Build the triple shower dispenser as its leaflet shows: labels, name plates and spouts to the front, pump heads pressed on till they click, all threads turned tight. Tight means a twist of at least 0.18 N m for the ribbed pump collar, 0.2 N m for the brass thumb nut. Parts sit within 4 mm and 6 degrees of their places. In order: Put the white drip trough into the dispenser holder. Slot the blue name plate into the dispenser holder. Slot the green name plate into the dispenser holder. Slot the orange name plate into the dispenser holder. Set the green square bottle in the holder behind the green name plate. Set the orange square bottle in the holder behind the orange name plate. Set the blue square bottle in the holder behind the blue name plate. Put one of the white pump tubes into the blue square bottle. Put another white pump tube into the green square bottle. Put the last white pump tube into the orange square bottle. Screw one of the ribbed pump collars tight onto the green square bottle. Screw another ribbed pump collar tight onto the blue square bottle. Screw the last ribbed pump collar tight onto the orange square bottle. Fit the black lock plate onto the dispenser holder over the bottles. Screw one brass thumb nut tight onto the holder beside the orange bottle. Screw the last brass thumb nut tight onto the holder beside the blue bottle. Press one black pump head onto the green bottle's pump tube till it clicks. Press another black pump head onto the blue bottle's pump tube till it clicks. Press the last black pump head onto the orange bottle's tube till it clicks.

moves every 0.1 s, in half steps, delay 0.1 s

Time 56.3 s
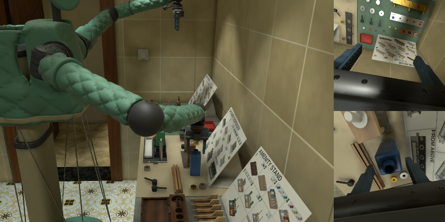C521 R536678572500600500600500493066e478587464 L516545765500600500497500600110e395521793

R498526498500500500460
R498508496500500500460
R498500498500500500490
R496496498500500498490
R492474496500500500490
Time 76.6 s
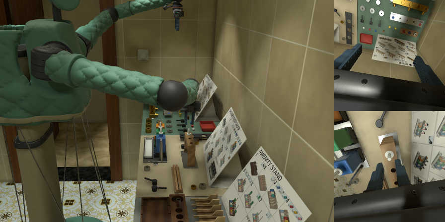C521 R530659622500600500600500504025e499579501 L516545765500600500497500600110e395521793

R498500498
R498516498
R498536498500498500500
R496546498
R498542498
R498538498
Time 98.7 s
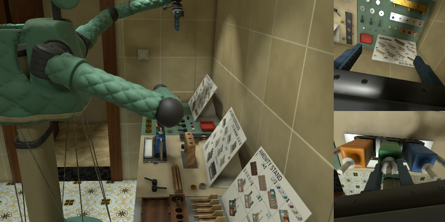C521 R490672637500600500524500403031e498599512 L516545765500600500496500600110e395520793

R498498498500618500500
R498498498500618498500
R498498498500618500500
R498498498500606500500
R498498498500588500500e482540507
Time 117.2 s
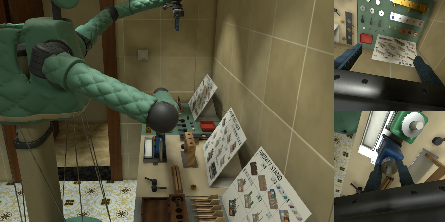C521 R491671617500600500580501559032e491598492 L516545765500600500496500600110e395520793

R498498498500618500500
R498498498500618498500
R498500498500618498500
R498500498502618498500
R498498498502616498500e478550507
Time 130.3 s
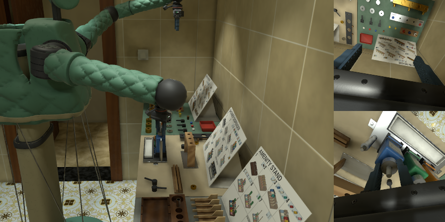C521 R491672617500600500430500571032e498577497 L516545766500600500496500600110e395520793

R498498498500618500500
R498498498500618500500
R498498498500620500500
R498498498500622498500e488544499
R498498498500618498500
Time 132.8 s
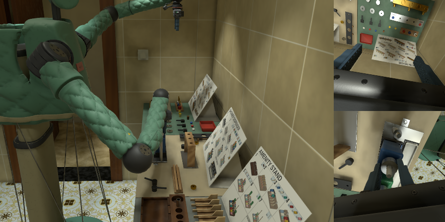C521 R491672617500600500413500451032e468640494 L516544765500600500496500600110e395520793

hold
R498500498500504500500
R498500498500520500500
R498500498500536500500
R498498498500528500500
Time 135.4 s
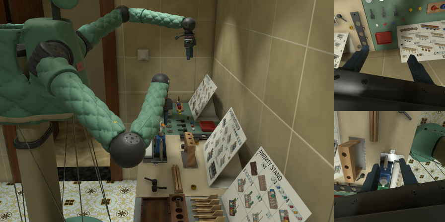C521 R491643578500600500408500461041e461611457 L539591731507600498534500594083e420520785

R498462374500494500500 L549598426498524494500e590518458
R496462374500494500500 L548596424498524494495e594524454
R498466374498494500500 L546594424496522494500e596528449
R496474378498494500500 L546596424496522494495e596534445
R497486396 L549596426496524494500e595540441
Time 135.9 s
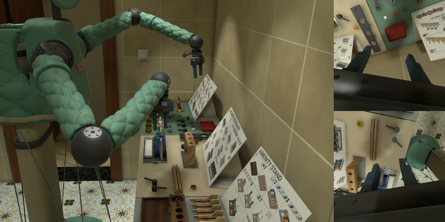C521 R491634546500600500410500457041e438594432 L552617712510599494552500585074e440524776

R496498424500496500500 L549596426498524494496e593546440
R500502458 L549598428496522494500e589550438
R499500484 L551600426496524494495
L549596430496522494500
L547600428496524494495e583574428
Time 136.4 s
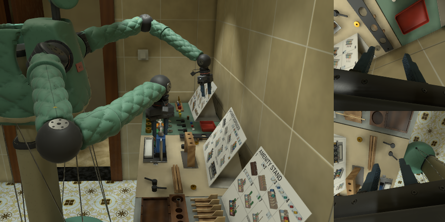C521 R491633529500600500411500454041e423585422 L565642693512599488569500573060e461535763

L547598428496524494500e579578424
L547596428496524494496e574582420
L545596428496522494500e568588419
L545596430496522494497e562594415
L543596432496522496500e556602413
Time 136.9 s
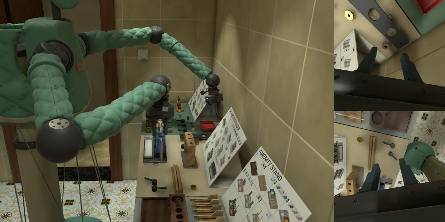C521 R491633529500600500411500454041e423585422 L578669674512598482583500556051e478552746

L541596436496522496500e548606414
L532580450496516496500e536592424
L520568467496510496500e525578439
L509536486
hold
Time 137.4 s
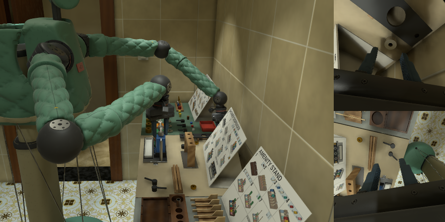C521 R491633529500600500411500454041e423585422 L587693659510597477591500542048e488572729

hold
L498496502
hold
hold
R500498504 L498496504
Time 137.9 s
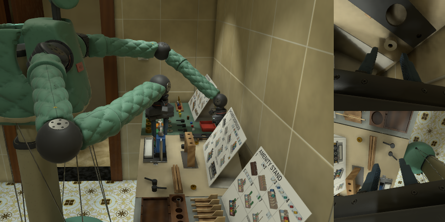C521 R491633529500600500411500454041e423585422 L587694658511597477591500542048e488574728

R500498506
L496494504
hold
hold
L498496502
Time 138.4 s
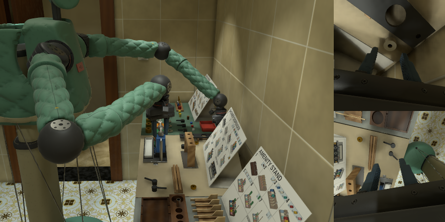C521 R491633529500600500411500454041e424586423 L587694659511597477591500542048e488574729

L500506502
L500524500
L500538498500502502500
L504538496
L502536496
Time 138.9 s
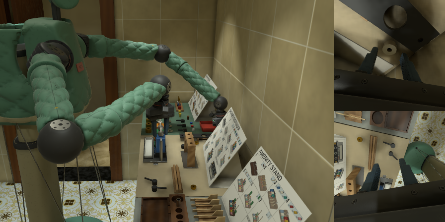C521 R491633529500600500411500454041e424586423 L588700658510597477591501541048e488578727

L502532494e510538461
L500524496502500498460
L500510496502500498460
L498500502500500500460
L498496502500500500464
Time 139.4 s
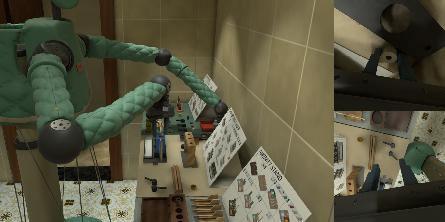C521 R491633529500600500411500454041e424586423 L589706657510597477591500541032e489583722

hold
hold
L494484504500498500500
L488462509500492500500
L473442511500480500500
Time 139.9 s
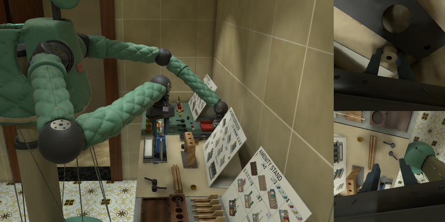C521 R491633529500600500411500454041e424586423 L588705657511597478591500542032e489582723

L442432509500462500500e492426536
L418428504498448500500e490402539
L410432502498442500500
L410440502500444502500e485432529
L408442500500444502500e474472543
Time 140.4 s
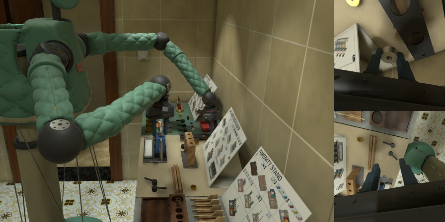C521 R491633529500600500411500454041e424586422 L572689659519597483567500574032e486559734

Re512516509 L406446500500442502500e457514566
Re510518508 L398444501500438500500e444550581
L394434503500434500500e445540573
Re508500504 L386436503500430500500e460514548
L382432498500428500500e472490533
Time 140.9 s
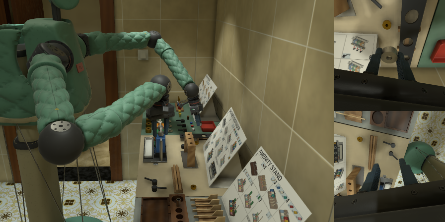C521 R491633530500600500411500454041e424587423 L546673659525597495518500598032e473558753

L382434496500430502500e481484521
L382440498500430502500e483490519
L380440500500430502500e485496515
L376442500500430502500e488496511
L376444500500430502500e492498506
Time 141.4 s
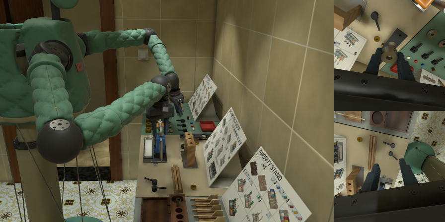C521 R491633529500600500411500454041e424586423 L516657658523597511457501590032e465555762

L376448498500430502500e498500500
L392468497500440502500e502508498
L424498500502460502500e508518494
L456518500502476502500e510522494
L480514501e508510496
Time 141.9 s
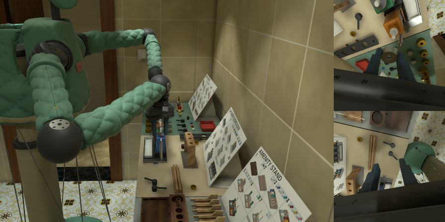C521 R491633529500600500411500454041e424586423 L491650657515597521419500559032e463555764

hold
hold
L496498502
hold
hold
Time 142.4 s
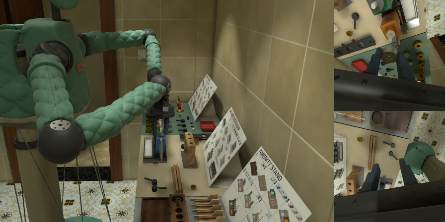C521 R491633529500600500411500454041e424586423 L489651657514597521417500556032e463557763

L496498500
hold
hold
hold
L498520502
L498544502498500500500
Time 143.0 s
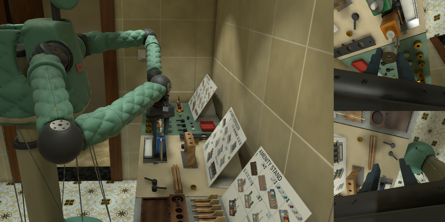C521 R491633529500600500411500454041e424586423 L489651657514597521418500557032e463557763

L498558502
L498558502e511534485
L500552502e513526483
L498546502
L496530502
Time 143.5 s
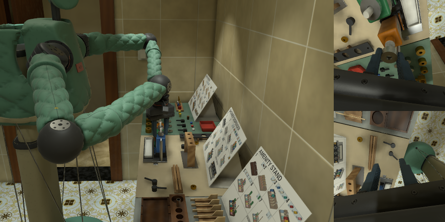C521 R491633529500600500411500454041e424586423 L490665657514597521418500557032e465564761

L498516502
L498508502500500500500
L498508502
hold
hold
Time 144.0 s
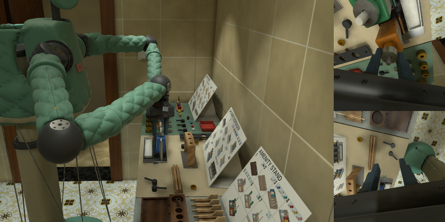C521 R491633529500600500411500454041e424586423 L489670657514597521418500557032e465567760

hold
hold
L498498500500538500500e498490504
L498498500500578500500e492474510
L498498502498604500500e483460519
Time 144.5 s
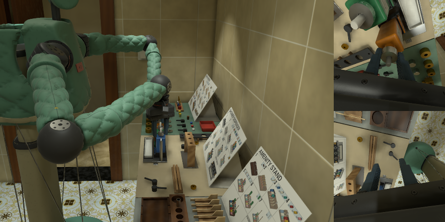C521 R491633529500600500411500454041e424586423 L490670657517597518429500570032e465567761

L498498502500614500500
Re508508506 L498498502500618500500e477454521
L498498502500614500500
L496498502500608500500e486446509
L496498502502604500500
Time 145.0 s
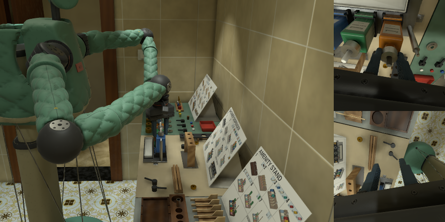C521 R491633529500600500411500454041e424586423 L490671657525597494521500598032e459556767

L496498502502598500500e507434488
L496498502500590500500
L498498502500572500500
L498498502502538500500
hold
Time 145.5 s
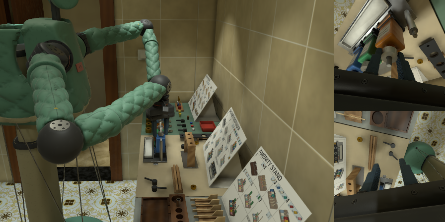C521 R491633529500600500411500454041e424586423 L489671657514597479583500556032e458541766

hold
L496498502500500500510
hold
hold
L498498502
L498498502500496500500
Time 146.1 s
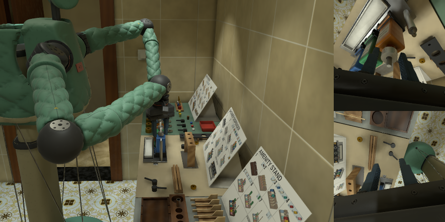C521 R491633529500600500411500454041e424586423 L489671657514597479584500555042e459540765

L498498502504472504500
L498500502508440508500e518528489
L498500502508416510500e523532483
L498498502509404512500
L496498502507400516500e521538483
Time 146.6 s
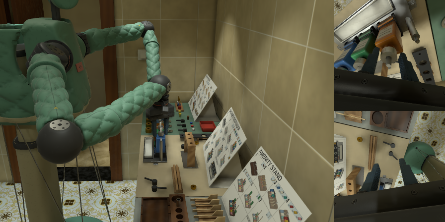C521 R491633529500600500411500454041e424586423 L489671657515598489558500581042e461544764

L496498500505398516500e519532487
L498498502501398516500e512530491
L496498502497400516500
L496498502497416512500e489552513
Re508508506 L496498502496440508460e485552517
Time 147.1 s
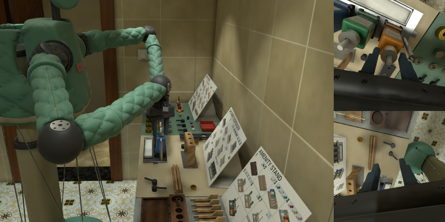C521 R491633529500600500411500454041e424586423 L489671657504600501472500596042e463553763

L496500502496468504460
L498498502498490502460
L498498500500500500467
L498498500500504500500
L498498500500532500500
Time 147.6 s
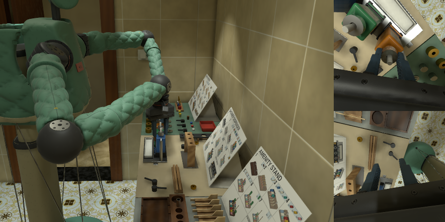C521 R491633529500600500411500454041e424587423 L489671657499600500446500584032e460559766

L498498502500566500500
L498498502498592500500e513478487
L498498502498604500500
L498498502500610500500e519470481
Re510500504 L498498502500612500500
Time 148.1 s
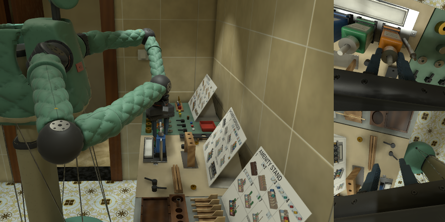C521 R491633529500600500411500454041e424586423 L489671657500600500504500600032e462555764

L498498502500612500500
L496498502500614500500e519472477
L496498502500612502500
L496498502500614502500e521466475
R498496502 L496498502500612502500
